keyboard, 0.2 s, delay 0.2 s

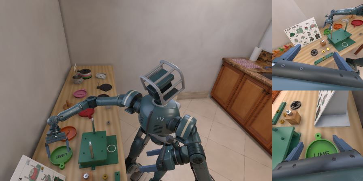R -438 880 564, 31 70 -64, -90 1 -43, 99. L 84 597 362, -87 48 10, 33 42 85, 110. Base. Camera 1769, 4 55 84, 100 -7 0

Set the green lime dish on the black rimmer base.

R> d2 f7 s5 x39
